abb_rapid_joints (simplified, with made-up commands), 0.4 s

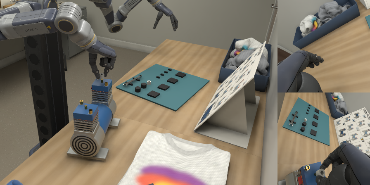R joints 85 86 -78 100 115 -77 -46, 408 -315 1008, 0 0 -100, 50 87 0, 5, tips 15 32 124, 16 59 126, 6 45 62, -10 42 56, -22 42 51. L joints 92 47 -51 116 50 -98 5, 374 447 975, 0 0 -100, -97 -26 0, 96, tips 15 12 123, 21 -106 124, 4 -106 125, -13 -107 122, -28 -104 102. Torso joints 552. Base. Camera 857 -1070 1425, -33 81 -49, 91 40 5
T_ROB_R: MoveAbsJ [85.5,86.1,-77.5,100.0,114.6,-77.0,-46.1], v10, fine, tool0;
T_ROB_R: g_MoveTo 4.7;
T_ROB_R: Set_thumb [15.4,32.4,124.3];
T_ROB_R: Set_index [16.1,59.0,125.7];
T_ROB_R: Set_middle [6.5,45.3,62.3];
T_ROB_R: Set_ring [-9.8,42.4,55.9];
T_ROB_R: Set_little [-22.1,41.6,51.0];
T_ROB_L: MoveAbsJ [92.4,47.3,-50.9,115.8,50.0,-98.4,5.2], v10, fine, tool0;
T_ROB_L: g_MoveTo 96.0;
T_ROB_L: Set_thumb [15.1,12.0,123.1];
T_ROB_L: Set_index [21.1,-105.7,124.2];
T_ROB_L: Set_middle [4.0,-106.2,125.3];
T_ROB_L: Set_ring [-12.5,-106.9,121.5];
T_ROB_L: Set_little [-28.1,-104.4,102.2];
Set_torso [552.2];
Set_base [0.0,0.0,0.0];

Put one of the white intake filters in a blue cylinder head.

T_ROB_R: MoveAbsJ [85.4,85.7,-77.9,100.4,114.1,-76.6,-45.8], v10, fine, tool0;
T_ROB_R: g_MoveTo 0.0;
T_ROB_R: Set_thumb [16.8,43.6,121.2];
T_ROB_R: Set_index [17.6,47.7,121.7];
T_ROB_R: Set_middle [6.4,45.3,62.2];
T_ROB_R: Set_ring [-10.0,41.8,56.1];
T_ROB_R: Set_little [-21.5,41.8,51.7];
Set_base [-0.1,0.0,0.0];
